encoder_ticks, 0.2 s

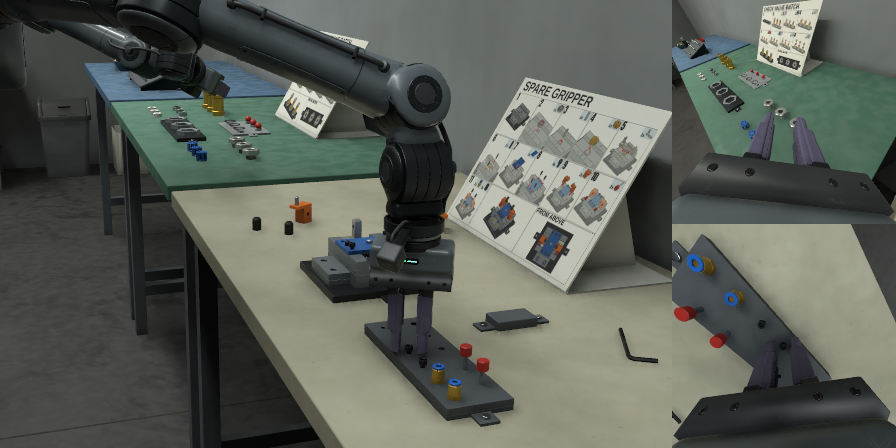R joints 92 58 -124 54 -64 19 30, 497 -614 30, 0 0 -100, -87 49 0, 21. L joints 50 76 -78 124 18 -95 -108, 496 477 190, 57 72 -38, 66 -69 -32, 29. Torso joints 437. Base. Camera 91 -1489 455, 32 90 -28, 94 -33 2
3098,2707,637,2665,1325,2266,2391,21,2611,2916,1165,3463,2252,970,820,29,437,0,0,2048

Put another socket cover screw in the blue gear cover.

3098,2707,637,2665,1325,2266,2391,0,2611,2915,1165,3463,2252,970,820,29,437,0,0,2048
